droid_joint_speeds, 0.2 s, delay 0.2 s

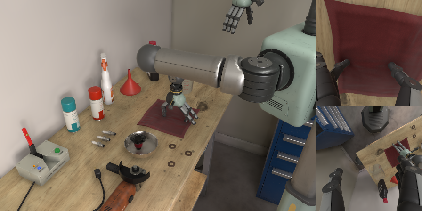R joints 153 29 -120 113 -76 51 75, 430 -155 1339, 0 0 -100, 0 100 0, 126, tips 0 -75 145, 23 74 147, 0 74 147, -23 74 147. L joints 90 27 -115 95 -64 -3 6, 513 135 919, 1 -1 -100, 88 47 0, 93, tips 0 56 145, 23 -103 129, 0 -55 147, -23 -102 130. Torso joints 851. Camera -301 899 1780, 63 -51 -58, -63 -78 0

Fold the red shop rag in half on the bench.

[0.00, 0.00, 0.00, 0.01, 0.00, 0.00, 0.01, 0.00, 0.000, 0.000, 0.000, 0.000, 0.000, 0.000, 0.000, 0.000, 0.000, 0.000, 0.000, 0.000, 0.20, 0.09, 0.05, -0.01, -0.22, 0.23, -0.13, 0.35, 0.000, -0.030, 0.000, 0.000, 0.000, 0.000, 0.000, 0.042, 0.001, 0.000, 0.000, 0.000, 0.001]
